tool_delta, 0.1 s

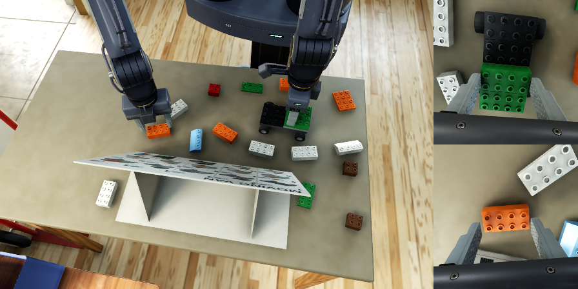R -204 727 448, 0 100 0, 99 0 16, 62. L 163 701 464, 0 100 0, 24 0 97, 62. Base. Camera 773, -5 88 47, 100 5 0

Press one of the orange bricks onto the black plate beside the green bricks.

R500500500 L501499496500500501510 B500500500
